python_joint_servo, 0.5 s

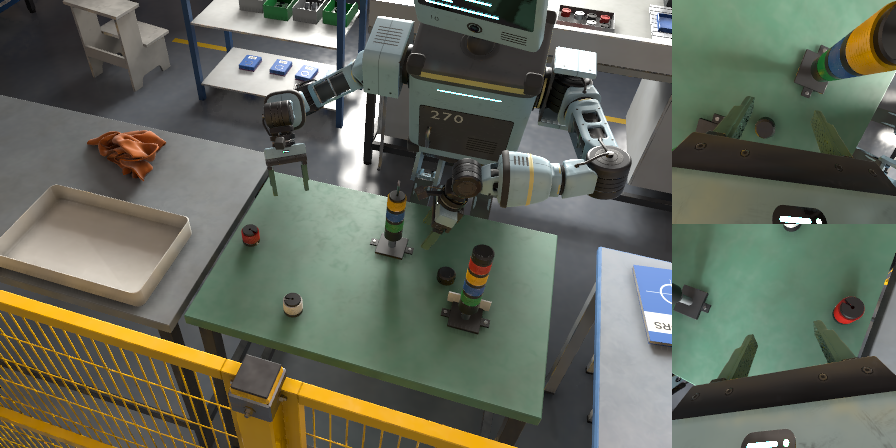R joints 8 49 31 125 73 -85 161, 405 -421 934, 50 32 -81, 53 -85 0, 78. L joints 115 21 -97 102 -90 64 0, 463 -22 947, 5 -33 -94, -99 -15 0, 78. Torso joints 437. Base. Camera 1543 65 2063, -67 -21 -72, -30 95 1
right.servo_j([0.143, 0.853, 0.536, 2.187, 1.274, -1.484, 2.815])
right.gripper.move(0.078)
left.servo_j([2.009, 0.365, -1.693, 1.783, -1.564, 1.117, -0.006])
left.gripper.move(0.078)
torso.move(0.437)
base.move(0.000, 0.000, 0.000)

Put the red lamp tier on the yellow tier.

right.servo_j([0.432, 0.628, 0.416, 1.933, 0.766, -1.504, 3.009])
left.servo_j([2.019, 0.331, -1.808, 1.748, -1.651, 1.249, 0.653])
